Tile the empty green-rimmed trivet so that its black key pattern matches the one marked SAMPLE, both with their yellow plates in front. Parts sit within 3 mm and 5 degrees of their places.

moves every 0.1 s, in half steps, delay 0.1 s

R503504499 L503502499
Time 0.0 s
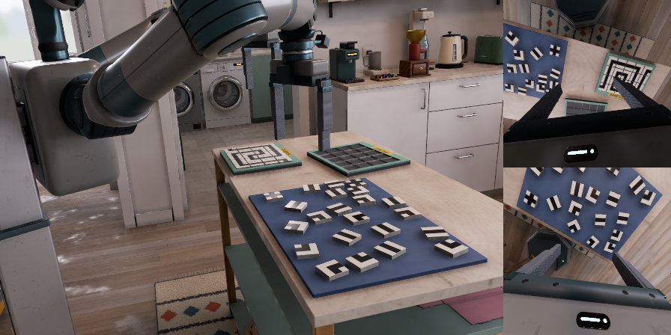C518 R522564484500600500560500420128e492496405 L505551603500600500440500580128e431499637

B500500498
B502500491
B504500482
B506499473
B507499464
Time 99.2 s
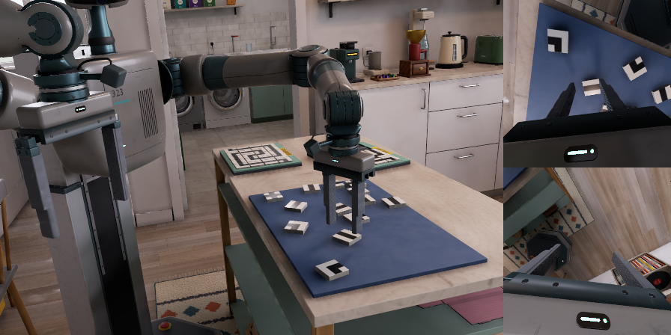C518 R435564406500600500455500411128e354493397 L543612477500600501435500576060e540533562

L449516372500532500500
L458522394500530500500
L469526417497526501500
L482526444497518501500
L491524467
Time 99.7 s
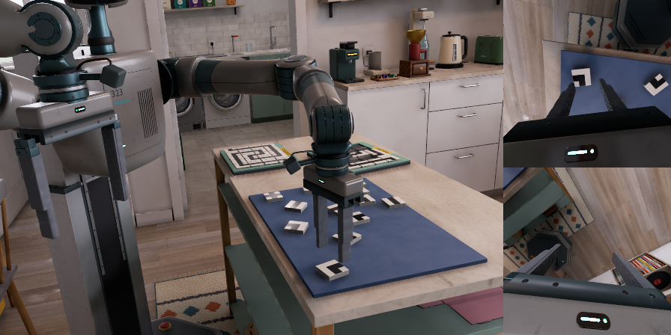C518 R435564406500600500455500411128e354493397 L533615455500600501452499588060e529537539

L498516484498504499500
L500510493
hold
hold
hold
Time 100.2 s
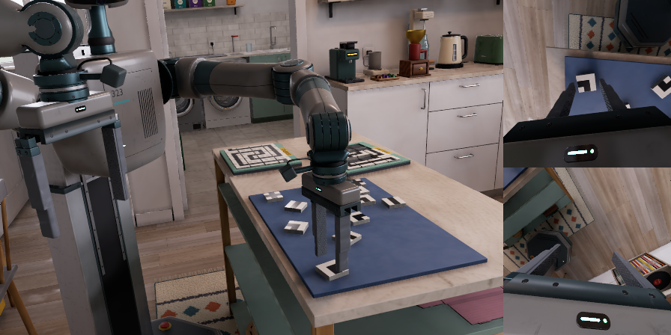C518 R435564406500600500455500411128e354493397 L532617452500600500455500589060e527539535

hold
L506514499
L507524497502502501500
L505528496
L505524496
L504516498
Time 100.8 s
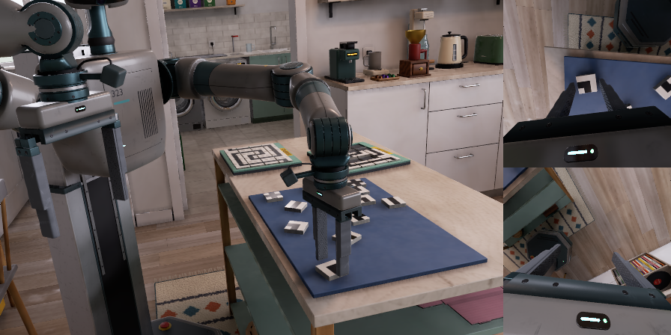C518 R435564406500600500455500411128e354493397 L532620452500600501455499590060e526541534

hold
L503506499
L503504499499500502460
L503504499499500502460
L503504499499500502460
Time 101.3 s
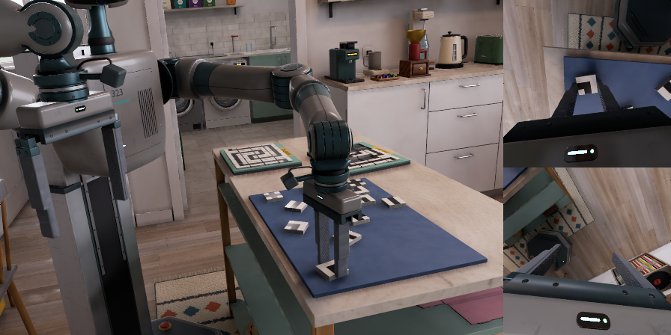C518 R435564406500600500455500411128e354493397 L532621452500600501456499590047e526542534

L503504499500500500490
L503502499500500500490
L503488499500500500490
L504474501500498500500
L510462517500492500500
L515460539500484500500
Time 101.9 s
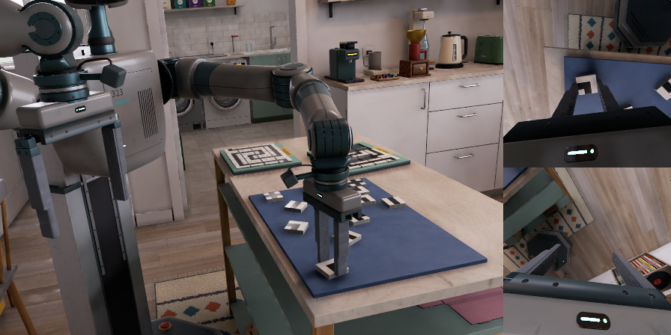C518 R435564406500600500455500411128e354493397 L532620452500600500455500590047e526541534

L524466572500476500500
L532474599499472502500e561454606
L539486625499468502500
L543492640501466503500
L545498648501464503500
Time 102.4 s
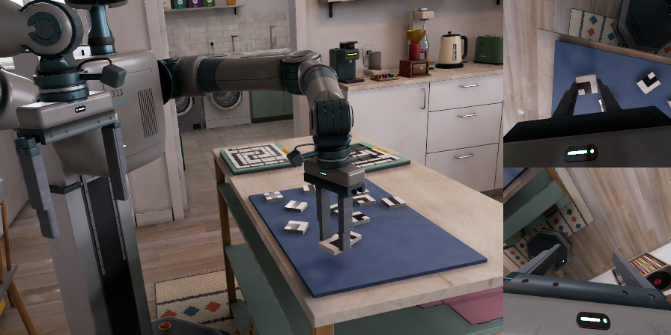C518 R435564406500600500455500411128e354493397 L537613466501600500443501582047e535534549

L546500651501464503500
L546502651501466503500
L546502654502466501500
L546502654502466501500
L546502654502464501500e513480656
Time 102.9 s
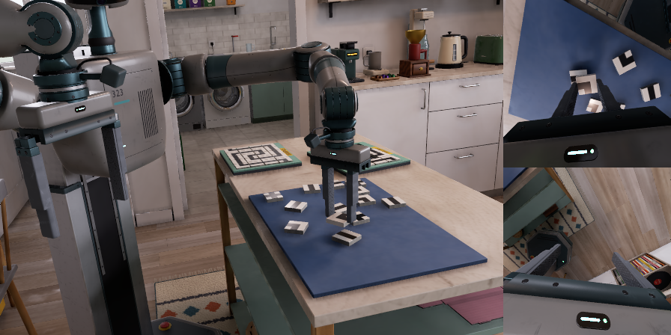C518 R435564406500600500455500411128e354493397 L545612495500600499425501566047e544532578

L546502654502464501500e505480650
L546502651502464501500e497482652
L546502651501466503500e489486649
L546502651501466503500
L547502652501466503500
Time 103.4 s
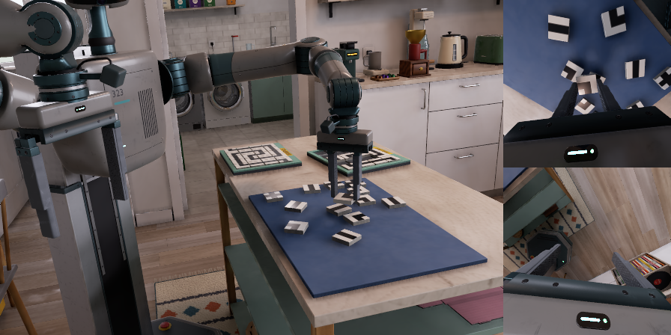C518 R435564406500600500455500411128e353493397 L553612524500600499412501547047e546530606

L547502652502466501500
L547502652502466501500
L546502651502464501500
L546502651502464501500e447498636
L546502651500466500500e442496630
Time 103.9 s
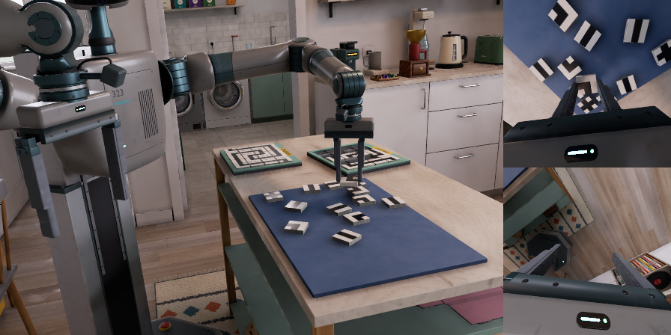C518 R435564406500600500455500411128e353493397 L562612554499600499403500525047e540531633

L547502652501466498500e438498625
L547502652501466498500e435502615
L547502652502464501500e435506608
L546502651502464501500e433504600
L547500649502466501500
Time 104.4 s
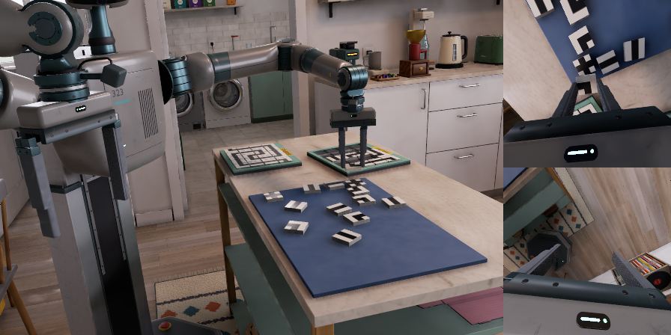C518 R435564406500600500455500411128e354493397 L571611584500600499400500502047e530531654

L546504651503466499500
L542508642501466498500
L540514630501466498500
L534522607500468500500
L528526584502472501500
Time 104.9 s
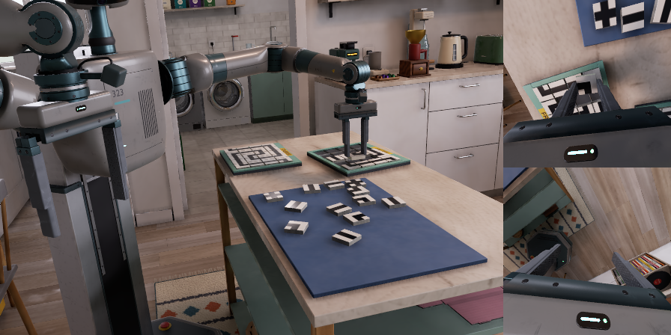C518 R435564406500600500455500411128e354493397 L579612612500600499402500478047e520533668

L519526554502480501500
L510522531
L505516513501494498500
hold
hold
